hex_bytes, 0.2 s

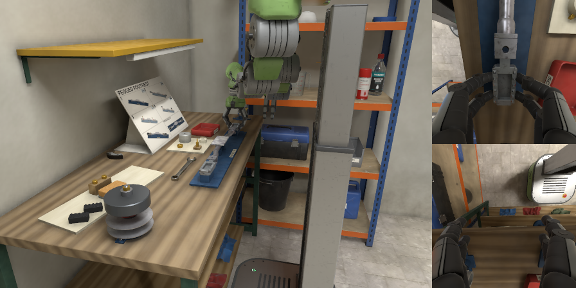R 275 423 1605, 0 100 0, -25 0 -97, 126, tips 18 -74 147, 18 74 147, -18 74 147, -18 -74 147. L 89 449 1477, 0 100 0, -97 0 25, 33, tips 18 25 146, 18 -24 146, -18 -24 146, -18 25 146. Base. Camera 505, 0 35 94, 100 1 0

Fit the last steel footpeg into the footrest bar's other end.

8008008008008008000008008008008008008008008008008008008008077FD7F4800800800DB0800800800800800800800800800800800800800800800
